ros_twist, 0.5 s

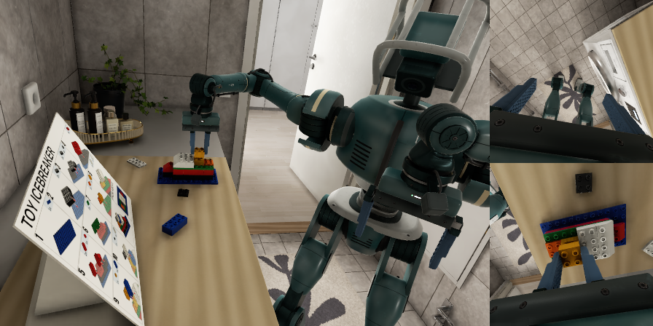R 214 -529 112, -1 0 -100, 68 -73 -1, 30. L 438 79 222, 0 0 -100, 0 -100 0, 110. Base. Camera 957 57 562, -78 -43 -45, -53 84 12

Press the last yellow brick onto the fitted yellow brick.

right_twist: {linear: {x: 0.000, y: 0.000, z: -0.020}, angular: {x: -0.02, y: 0.00, z: -0.02}}
right_gripper: {position: 0.020}
left_twist: {linear: {x: 0.000, y: 0.000, z: 0.000}, angular: {x: 0.00, y: 0.00, z: 0.00}}
left_gripper: {position: 0.110}
cmd_vel: {linear: {x: 0.000, y: 0.000}, angular: {z: 0.000}}
